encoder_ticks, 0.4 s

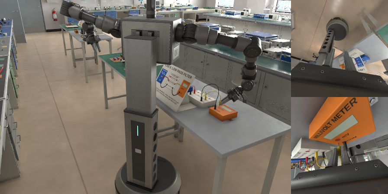R joints 60 77 -122 84 -38 45 -14, 205 -486 87, -24 70 -67, -95 -32 0, 12. L joints 43 119 -57 122 -71 38 -4, 178 531 372, -11 -43 -90, 97 -26 1, 30. Torso joints 915. Base. Camera -1416 -629 838, 83 38 -42, 41 -91 -1
2726,2922,657,3005,1610,2565,1885,12,2532,3397,1394,3438,1245,2481,2006,30,915,0,0,2048

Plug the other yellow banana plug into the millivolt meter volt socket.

2706,2910,661,2994,1633,2556,1893,0,2532,3397,1394,3438,1245,2481,2006,30,915,0,0,2048
